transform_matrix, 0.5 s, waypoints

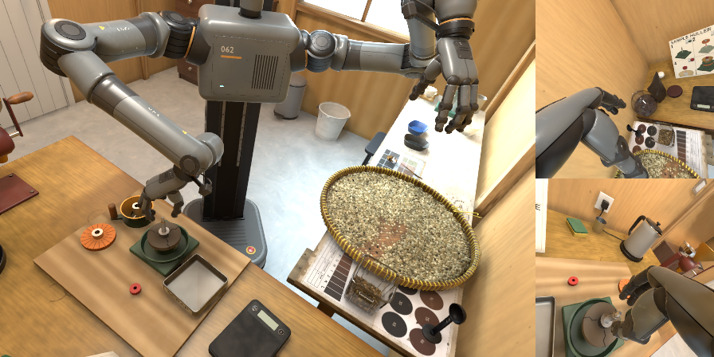R 455 -241 907, 0 0 -100, 1 -100 0, 38, tips 17 20 123, 26 74 125, 6 74 125, -13 40 66. L 523 306 1281, 0 0 -100, -100 0 0, 96, tips 17 13 122, 29 -106 123, 6 -107 125, -18 -107 121. Base. Camera 1018 -179 1557, -71 25 -66, 19 97 16
right matrix: 1.000 0.005 0.004 0.455 0.005 -1.000 0.005 -0.241 0.004 -0.005 -1.000 0.907; gripper: 0.038; thumb: 0.017 0.020 0.123; index: 0.026 0.074 0.125; middle: 0.006 0.074 0.125; ring: -0.013 0.040 0.066
left matrix: -0.001 -1.000 0.000 0.523 -1.000 0.001 -0.001 0.306 0.001 0.000 -1.000 1.281; gripper: 0.096; thumb: 0.017 0.013 0.122; index: 0.029 -0.106 0.123; middle: 0.006 -0.107 0.125; ring: -0.018 -0.107 0.121
base: 0.000 0.000 0.000

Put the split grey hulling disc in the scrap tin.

right matrix: 1.000 0.006 0.004 0.453 0.005 -1.000 0.006 -0.242 0.004 -0.006 -1.000 0.834; index: 0.026 0.074 0.124; middle: 0.006 0.075 0.125; ring: -0.013 0.040 0.067
left matrix: -0.001 -1.000 0.000 0.524 -1.000 0.001 -0.001 0.306 0.001 0.000 -1.000 1.281
